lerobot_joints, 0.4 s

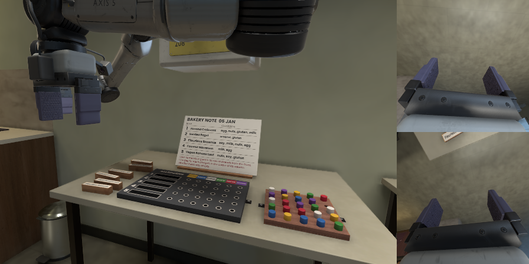R joints -23 50 20 136 59 -110 26, 270 -420 324, 0 0 -100, 0 100 0, 94. L joints 67 6 -82 94 67 -97 85, 442 -80 336, 0 0 -100, 0 100 0, 94. Torso joints 633. Camera 673 289 372, -89 -43 -16, -44 90 2
{"right_j1.pos": -22.6, "right_j2.pos": 50.5, "right_j3.pos": 20.1, "right_j4.pos": 136.3, "right_j5.pos": 58.6, "right_j6.pos": -110.3, "right_j7.pos": 25.6, "right_grip.pos": 100, "left_j1.pos": 66.8, "left_j2.pos": 5.8, "left_j3.pos": -81.6, "left_j4.pos": 94.4, "left_j5.pos": 67.3, "left_j6.pos": -97.1, "left_j7.pos": 85.5, "left_grip.pos": 100, "t1.pos": 633.3}

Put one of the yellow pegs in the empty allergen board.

{"right_j1.pos": -22.7, "right_j2.pos": 50.4, "right_j3.pos": 20.3, "right_j4.pos": 136.3, "right_j5.pos": 58.6, "right_j6.pos": -110.2, "right_j7.pos": 25.5, "right_grip.pos": 100, "left_j1.pos": 66.9, "left_j2.pos": 5.8, "left_j3.pos": -81.6, "left_j4.pos": 94.4, "left_j5.pos": 67.3, "left_j6.pos": -97.2, "left_j7.pos": 85.5, "left_grip.pos": 100, "t1.pos": 633.4}
